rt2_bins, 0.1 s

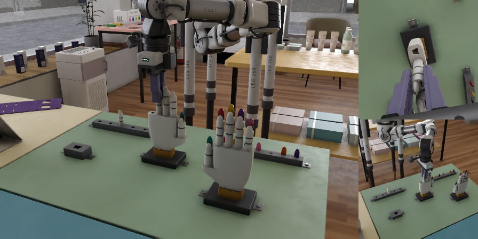R 774 85 184, 0 1 -100, -100 -6 0, 15. Base. Camera 1477 521 459, -82 -44 -38, -47 88 -1

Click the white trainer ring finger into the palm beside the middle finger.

0 128 128 127 128 128 128 167 128 128 128
